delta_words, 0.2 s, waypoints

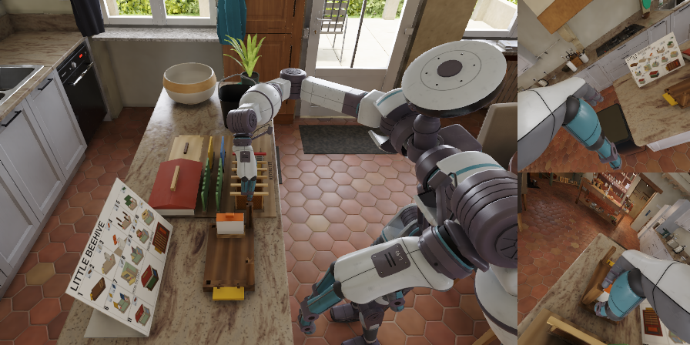R -21 846 858, 1 100 -3, 3 -3 -100, 21, tips 21 29 153, 23 87 155, 9 54 93. L 153 495 247, 0 100 0, 99 0 14, 119, tips 21 14 152, 30 -130 154, 6 -130 154. Base. Camera 1986, 1 66 75, 100 -2 0

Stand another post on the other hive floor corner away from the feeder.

R left 4 up 5 away 54 cw 1 close 5t501505499i500496499m500500500 L up 1 away 1 tipaway 0 B500500500
